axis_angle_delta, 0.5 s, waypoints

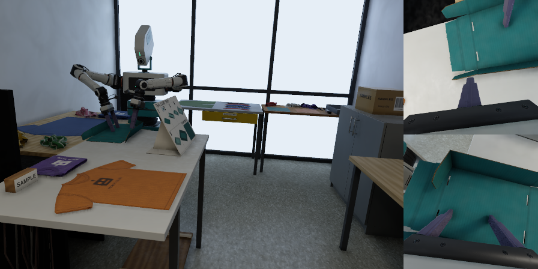R 425 -95 18, -4 34 -94, 99 13 0, 109. L 616 95 83, 19 -17 -97, -98 -3 -19, 0. Base. Camera 2278 708 480, -96 -11 -24, -12 99 4

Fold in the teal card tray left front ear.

right position: -0.2 -0.1 -0.9; rotation: -0.98 -0.16 0.11 0.2; gripper: 11.0
left position: 2.5 1.2 -6.3; rotation: 0.22 -0.89 0.40 1.0
base: 0.0 0.0 0.0
